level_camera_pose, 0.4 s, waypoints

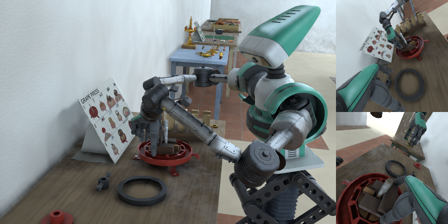R -18 581 1426, 20 98 -3, -18 1 -98, 91, tips 15 -5 125, 24 101 125, 6 101 125, -10 42 58, -22 41 52. L -43 484 1101, -1 100 0, 32 1 -95, 96, tips 15 9 124, 24 -102 125, 7 -102 125, -10 -40 66, -22 -39 59. Base. Camera 697, 1 32 95, 100 -4 0
R496645607520598497482501402091t500500500i500500500m500500500r500500500l500500500 L489621525499600500532501405096t500500500i500500500m500500500r500500500l500500500 B500500500

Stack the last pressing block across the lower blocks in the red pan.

R496615607520598497482501402095t500497500i500501500m500501500r500499508l501498507 L489621525499600500532501405095
